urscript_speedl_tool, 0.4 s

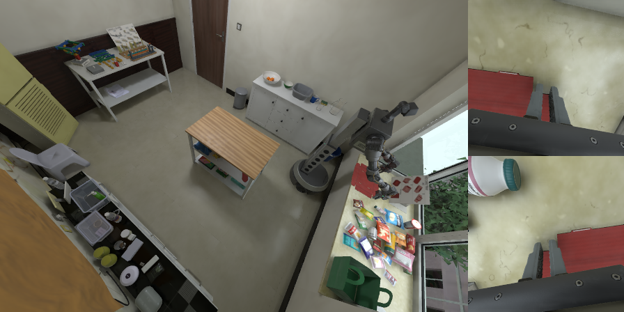R 1805 1535 567, -1 100 -6, -85 3 53, 12. L 2055 1535 914, 5 100 2, 77 -3 -64, 12. Base. Camera 2180, 10 83 55, 99 -12 0

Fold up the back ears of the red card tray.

speedl(in_tool([-0.038, -0.011, 0.025, 0.00, 0.00, 0.00]), a=5) # right
rq_move(227) # right
speedl(in_tool([-0.040, 0.009, 0.028, 0.00, 0.00, 0.02]), a=5) # left
rq_move(227) # left
set_base([0.000, 0.000, 0.002])
